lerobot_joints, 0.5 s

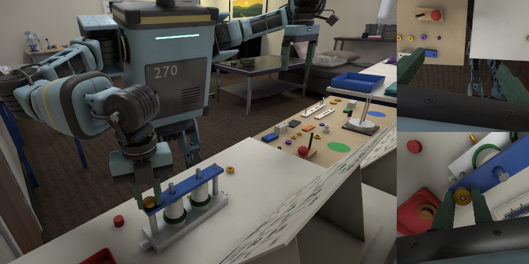R joints 85 44 -76 84 79 -92 51, 525 -295 122, 0 0 -100, 22 97 0, 25. L joints 125 60 -96 113 107 -99 54, 394 298 314, 0 0 -100, 0 -100 0, 110. Torso joints 505. Base. Camera 900 -379 462, -78 44 -45, 51 86 -4
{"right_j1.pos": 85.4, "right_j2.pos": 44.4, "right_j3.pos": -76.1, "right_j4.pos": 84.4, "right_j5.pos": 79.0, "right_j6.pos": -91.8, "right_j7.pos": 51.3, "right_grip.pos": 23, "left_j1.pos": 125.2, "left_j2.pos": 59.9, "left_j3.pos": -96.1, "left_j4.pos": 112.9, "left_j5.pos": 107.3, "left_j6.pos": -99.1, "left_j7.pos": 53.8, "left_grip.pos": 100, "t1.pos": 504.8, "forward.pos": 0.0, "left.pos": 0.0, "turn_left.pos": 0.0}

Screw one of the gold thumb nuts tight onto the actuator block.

{"right_j1.pos": 82.9, "right_j2.pos": 44.0, "right_j3.pos": -72.1, "right_j4.pos": 84.6, "right_j5.pos": 76.9, "right_j6.pos": -93.6, "right_j7.pos": 116.0, "right_grip.pos": 0, "left_j1.pos": 125.2, "left_j2.pos": 59.9, "left_j3.pos": -96.1, "left_j4.pos": 112.8, "left_j5.pos": 107.3, "left_j6.pos": -99.1, "left_j7.pos": 53.8, "left_grip.pos": 100, "t1.pos": 504.6, "forward.pos": -0.1, "left.pos": -0.2, "turn_left.pos": 0.0}
